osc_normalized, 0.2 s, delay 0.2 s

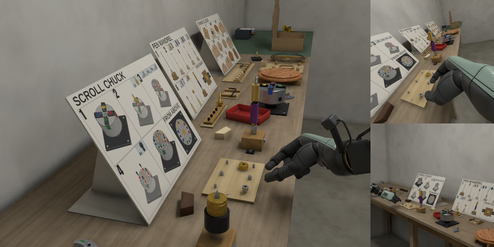R 574 -86 68, 76 -21 -62, -26 -96 0, 14, tips 20 33 148, 21 80 150, 8 53 89, -13 48 80. Base. Camera 768 598 468, -1 -92 -38, -100 2 -2

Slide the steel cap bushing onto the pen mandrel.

[0.006, -0.004, -0.006, 0.000, 0.000, 0.000, 0.75, 0.000, 0.000, 0.000, 0.000, 0.000, 0.000, 0.000, 0.000, 0.000, 0.000, 0.000, 0.000, 0.000, 0.000, 0.000]
